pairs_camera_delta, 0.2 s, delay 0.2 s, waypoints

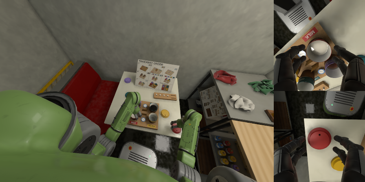R 347 307 770, 0 58 82, -99 -11 8, 79, tips 18 -48 147, 18 48 146, -18 48 147, -18 -48 147. L -22 190 777, 0 58 82, -63 -63 44, 77, tips 19 47 147, 18 -47 147, -18 -47 147, -18 47 147. Base. Camera 854, 0 -58 -82

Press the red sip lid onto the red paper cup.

R: position x=-1 y=+16 z=+22 rotation rx=+0.1 ry=+0.1 rz=+0.0 grip=-34 thumb thumb_x=+0 thumb_y=+10 thumb_z=+0 index index_x=+0 index_y=-14 index_z=+0 middle middle_x=+0 middle_y=-12 middle_z=+0 ring ring_x=+0 ring_y=+12 ring_z=+0 | L: position x=-116 y=-80 z=+14 rotation rx=+0.0 ry=-18.2 rz=-25.8 grip=+2 thumb thumb_x=+0 thumb_y=+0 thumb_z=+0 index index_x=+0 index_y=-1 index_z=+0 middle middle_x=+0 middle_y=+0 middle_z=+0 ring ring_x=+0 ring_y=+1 ring_z=+0 | base forward=+0 left=+0 turn_left=+0.0
